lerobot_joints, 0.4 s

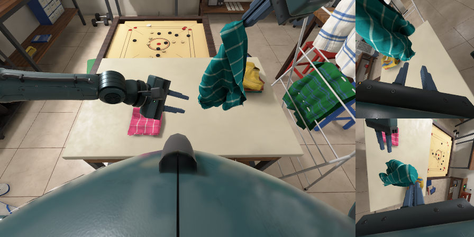R joints 129 51 -101 121 -87 71 -39, 453 -145 1199, 54 21 -82, 76 29 57, 2. L joints 81 43 -105 115 71 -18 128, 427 -13 964, 23 -80 -55, -66 29 -69, 32. Torso joints 435. Base. Head 0 55. Camera 101 0 1352, 57 0 -82, 0 -100 0
{"right_j1.pos": 128.5, "right_j2.pos": 51.5, "right_j3.pos": -101.5, "right_j4.pos": 121.2, "right_j5.pos": -86.6, "right_j6.pos": 70.9, "right_j7.pos": -39.1, "right_grip.pos": 2, "left_j1.pos": 80.8, "left_j2.pos": 42.9, "left_j3.pos": -104.7, "left_j4.pos": 115.0, "left_j5.pos": 71.4, "left_j6.pos": -17.8, "left_j7.pos": 127.6, "left_grip.pos": 29, "t1.pos": 434.8, "forward.pos": 0.0, "left.pos": 0.0, "turn_left.pos": 0.0, "pan.pos": 0.0, "tilt.pos": 55.1}

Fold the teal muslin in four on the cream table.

{"right_j1.pos": 128.5, "right_j2.pos": 51.5, "right_j3.pos": -101.5, "right_j4.pos": 121.2, "right_j5.pos": -86.6, "right_j6.pos": 70.9, "right_j7.pos": -39.1, "right_grip.pos": 2, "left_j1.pos": 72.1, "left_j2.pos": 39.5, "left_j3.pos": -96.2, "left_j4.pos": 119.5, "left_j5.pos": 40.8, "left_j6.pos": -30.8, "left_j7.pos": 137.8, "left_grip.pos": 29, "t1.pos": 434.8, "forward.pos": 0.0, "left.pos": 0.1, "turn_left.pos": 0.0, "pan.pos": 0.0, "tilt.pos": 55.0}
